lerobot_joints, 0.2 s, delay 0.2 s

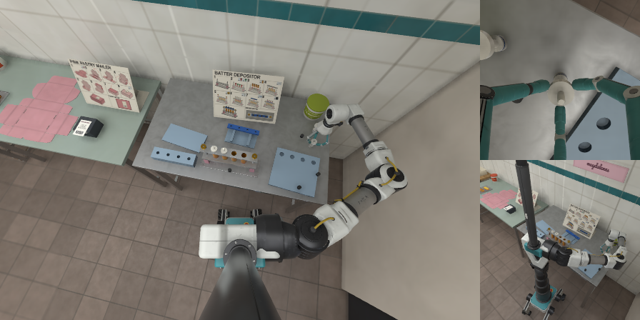R joints 72 64 -82 72 -96 80 25, 557 -457 70, 0 0 -100, -96 30 0, 34, tips 0 -22 200, 21 12 200, -20 12 200. Torso joints 447. Base. Head 0 69. Camera 36 -12 1096, 36 1 -93, 0 -100 -1
{"j1.pos": 72.2, "j2.pos": 63.8, "j3.pos": -81.5, "j4.pos": 72.0, "j5.pos": -95.6, "j6.pos": 79.8, "j7.pos": 25.3, "grip.pos": 19, "thumb_x.pos": 0.0, "thumb_y.pos": -22.4, "thumb_z.pos": 200.0, "index_x.pos": 21.3, "index_y.pos": 12.4, "index_z.pos": 199.5, "middle_x.pos": -19.9, "middle_y.pos": 11.7, "middle_z.pos": 199.7, "t1.pos": 447.2, "forward.pos": 0.0, "left.pos": 0.0, "turn_left.pos": 0.0, "pan.pos": 0.0, "tilt.pos": 68.6}

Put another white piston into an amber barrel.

{"j1.pos": 72.2, "j2.pos": 63.8, "j3.pos": -81.5, "j4.pos": 72.0, "j5.pos": -95.6, "j6.pos": 79.8, "j7.pos": 25.3, "grip.pos": 9, "thumb_x.pos": 0.0, "thumb_y.pos": -9.7, "thumb_z.pos": 195.5, "index_x.pos": 5.0, "index_y.pos": 2.7, "index_z.pos": 193.9, "middle_x.pos": -3.9, "middle_y.pos": 2.5, "middle_z.pos": 194.1, "t1.pos": 447.2, "forward.pos": 0.0, "left.pos": -0.2, "turn_left.pos": 0.0, "pan.pos": 0.0, "tilt.pos": 68.6}
